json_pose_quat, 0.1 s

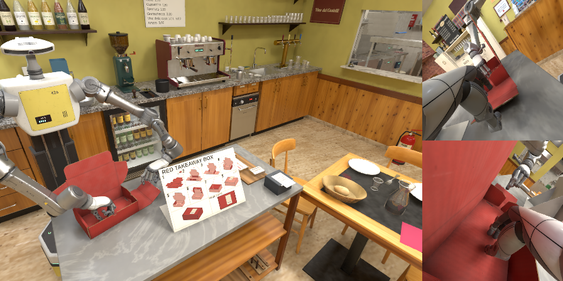R 622 -21 819, 0 1 -100, 1 100 1, 23, tips 15 31 134, 26 69 136, 7 70 135, -11 43 72. L 602 257 856, 0 -36 -93, 0 93 -36, 40, tips 13 -13 128, 17 -92 131, 5 -48 93, -11 -42 78. Base. Camera 1555 -307 1723, -58 65 -49, 73 68 3
{"right": {"position": [0.622, -0.021, 0.819], "rotation": [0.001, 0.003, 1.000, 0.004], "gripper": 0.023, "thumb": [0.015, 0.031, 0.134], "index": [0.026, 0.069, 0.136], "middle": [0.007, 0.070, 0.135], "ring": [-0.011, 0.043, 0.072]}, "left": {"position": [0.602, 0.257, 0.856], "rotation": [0.001, 0.001, 0.983, -0.182], "gripper": 0.040, "thumb": [0.013, -0.013, 0.128], "index": [0.017, -0.092, 0.131], "middle": [0.005, -0.048, 0.093], "ring": [-0.011, -0.042, 0.078]}, "base": [0.000, 0.000, 0.000]}

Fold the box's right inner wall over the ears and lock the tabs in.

{"right": {"position": [0.621, -0.021, 0.810], "rotation": [0.001, 0.002, 1.000, 0.012], "gripper": 0.021, "thumb": [0.015, 0.033, 0.134], "middle": [0.007, 0.069, 0.135], "ring": [-0.010, 0.043, 0.072]}, "left": {"position": [0.602, 0.257, 0.855], "gripper": 0.094, "thumb": [0.009, 0.009, 0.133], "index": [0.022, -0.111, 0.136], "middle": [0.006, -0.104, 0.136], "ring": [-0.012, -0.096, 0.131]}}
